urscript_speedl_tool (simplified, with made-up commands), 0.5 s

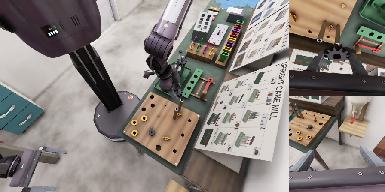R -371 553 25, 82 57 -4, -5 0 -100, 110. L 103 569 355, 43 89 -14, 31 0 95, 59. Base. Camera 766, -8 86 51, 100 9 0

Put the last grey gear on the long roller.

right: speedl(in_tool([0.001, -0.001, 0.000, 0.00, 0.00, 0.00]), a=5)
right: rq_move(0)
left: speedl(in_tool([0.001, 0.084, -0.020, 0.34, 0.01, 0.64]), a=5)
left: rq_move(145)
set_base([0.000, 0.000, 0.000])
